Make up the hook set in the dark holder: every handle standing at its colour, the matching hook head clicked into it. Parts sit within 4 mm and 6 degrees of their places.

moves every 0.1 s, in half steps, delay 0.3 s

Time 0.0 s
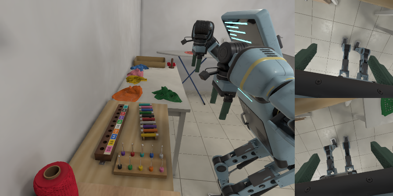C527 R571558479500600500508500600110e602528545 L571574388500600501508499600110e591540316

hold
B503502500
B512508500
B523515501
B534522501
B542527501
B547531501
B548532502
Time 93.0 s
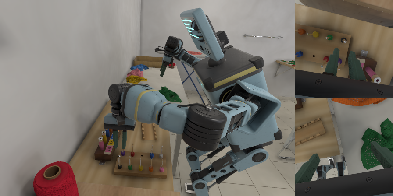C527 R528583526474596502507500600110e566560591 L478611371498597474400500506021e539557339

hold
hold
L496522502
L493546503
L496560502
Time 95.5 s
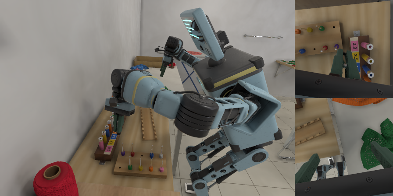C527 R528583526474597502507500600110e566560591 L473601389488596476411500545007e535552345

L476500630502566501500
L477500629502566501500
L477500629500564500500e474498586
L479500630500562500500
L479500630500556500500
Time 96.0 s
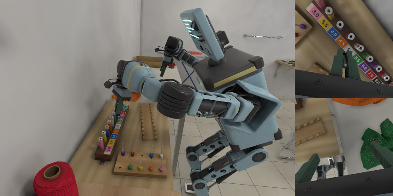C527 R528583526474597502507500600110e566560591 L467601425477597488454501589007e524552366

L480502625500544500500
L481502617502530501500
L486504591502516501500
L490506566
L495504533
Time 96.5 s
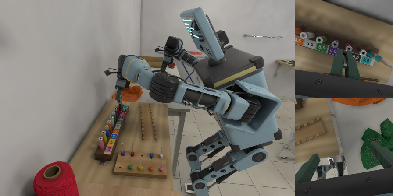C527 R528583526474597502507500600110e566559591 L461601460475597500503501600007e518553393

hold
hold
hold
hold
L499508497
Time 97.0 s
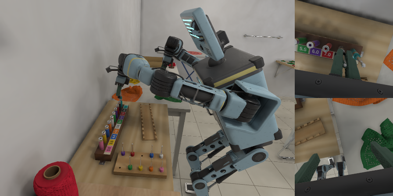C527 R528583526474597502507500600110e566559591 L460602472474597501507501600007e519555409

L499514494
L499516497
L500512500
L500512500
L500516500
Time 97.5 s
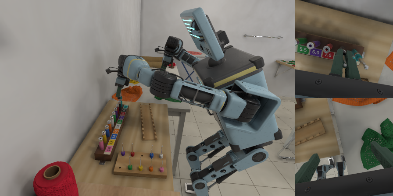C527 R528583526474597502507500600110e566559591 L460604471474597501507501600007e518556408

L500524500
L500536500
L499538502
L497540501
L498534499
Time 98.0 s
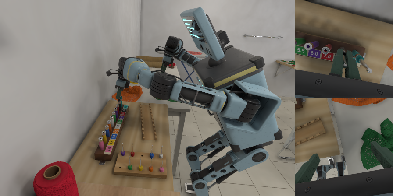C527 R528583526474596502507500600110e566559591 L460607471473596502507500600007e518558407

L498532499
L498518499
L498504499
L498496499
L500490500
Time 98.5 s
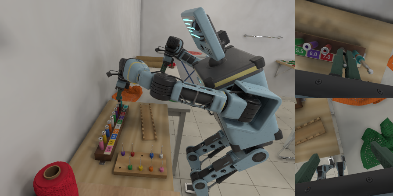C527 R528583526474596502507500600110e566559591 L460608472473596502507500600007e518559407

L501488498
hold
hold
hold
hold
